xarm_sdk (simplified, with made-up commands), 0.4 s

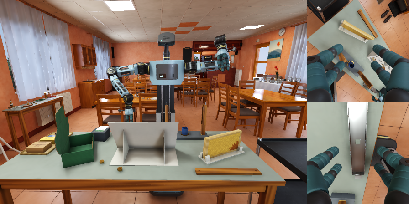R 309 -332 111, 0 0 -100, -100 -10 0, 66, tips 19 -41 131, 19 41 131, -19 40 131, -19 -40 131. L 423 381 565, 44 -1 -90, 70 -63 34, 51, tips 18 34 131, 19 -34 131, -19 -33 131, -19 34 131. Base. Camera 1513 -88 590, -97 -3 -24, -3 100 -2
right.set_servo_cartesian([309.5, -331.6, 110.8, 179.8, 0.1, -84.5])
right.set_gripper_position(502)
right.move_thumb(18.6, -41.0, 131.1)
right.move_index(18.6, 41.1, 130.6)
right.move_middle(-18.6, 40.3, 130.6)
right.move_ring(-18.6, -40.4, 130.5)
left.set_servo_cartesian([423.3, 381.2, 565.3, 159.0, -15.9, 53.8])
left.set_gripper_position(391)
left.move_thumb(18.5, 34.0, 131.3)
left.move_index(18.6, -33.6, 131.4)
left.move_middle(-18.6, -33.4, 131.4)
left.move_ring(-18.6, 33.9, 131.4)
base.move(0.0, 0.0, 0.0)

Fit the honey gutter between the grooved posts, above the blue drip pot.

right.set_servo_cartesian([309.7, -330.9, 77.7, 180.0, -0.3, -84.5])
right.set_gripper_position(505)
right.move_thumb(18.6, -40.6, 131.0)
right.move_index(18.6, 41.4, 130.6)
right.move_middle(-18.6, 40.6, 130.6)
right.move_ring(-18.6, -40.7, 130.5)
left.set_servo_cartesian([423.5, 381.1, 565.3, 159.0, -15.9, 53.8])
left.set_gripper_position(390)
left.move_index(18.6, -33.5, 131.5)
left.move_middle(-18.6, -33.3, 131.5)
left.move_ring(-18.6, 33.8, 131.5)
base.move(0.1, 0.2, 0.0)
